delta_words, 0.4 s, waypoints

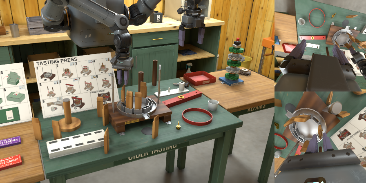R -66 541 1272, 0 100 -1, -97 0 25, 21. L 256 343 1286, 0 100 0, -92 0 -40, 94. Base. Camera 1518, 0 42 91, 100 -1 0

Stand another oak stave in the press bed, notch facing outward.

R left 61 up 16 near 6 cw 35 open 9 L right 0
